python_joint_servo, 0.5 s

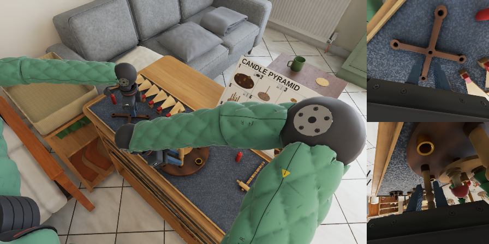R joints 122 0 -114 122 -89 97 -20, 542 94 848, 49 -51 -71, 72 69 0, 24. L joints 112 74 -112 123 94 -85 -6, 615 408 808, 0 0 -100, 81 59 0, 27. Torso joints 452. Camera 245 -160 1566, 48 38 -79, 63 -77 2
right.servo_j([2.134, -0.001, -1.989, 2.135, -1.547, 1.688, -0.347])
right.gripper.move(0.024)
left.servo_j([1.950, 1.284, -1.957, 2.153, 1.638, -1.492, -0.097])
left.gripper.move(0.027)
torso.move(0.452)

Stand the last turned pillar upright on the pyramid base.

right.servo_j([2.179, 0.052, -1.888, 2.192, -1.480, 1.690, -0.298])
left.servo_j([1.950, 1.282, -1.957, 2.153, 1.638, -1.492, -0.095])
